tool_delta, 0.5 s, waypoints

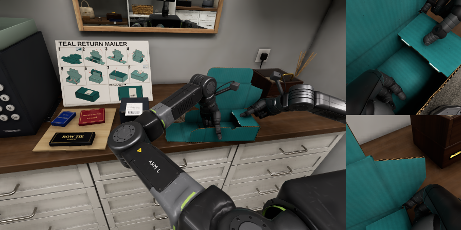R 338 419 628, -68 72 15, 46 25 85, 51, tips 25 0 124, 15 87 128, 7 45 65, -10 42 58, -22 41 52. L 210 457 533, 28 82 -51, -26 -45 -86, 42, tips 17 -2 124, 16 -74 125, 6 -44 73, -10 -41 65, -21 -39 58. Base. Camera 485, 3 58 82, 100 -6 0

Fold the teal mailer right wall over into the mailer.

R485475491476475500473t491521499i500495500m500500498r501501499l500500499 L496498508498500499506t499497500i499485501m500500500r500500500l500500500 B500500500
